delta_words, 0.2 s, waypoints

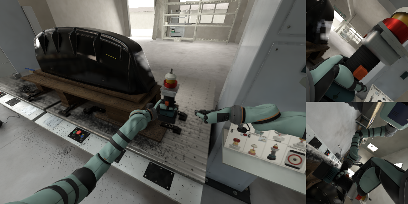R 179 307 379, -46 26 85, -88 0 -48, 0, tips 18 37 67, 15 40 104, 5 36 63. L 107 347 485, 100 0 3, 3 -1 -100, 21, tips 7 -11 106, 21 -47 99, 4 -42 99. Base. Head 11 34. Camera 850, 0 57 82, 100 0 0

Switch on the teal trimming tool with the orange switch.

R left 2 up 1 tipaway 0t500500500i500501501m500499500 L left 2 up 2 away 1 tipleft 1 close 15t504482500i497512495m500509494 B503547481
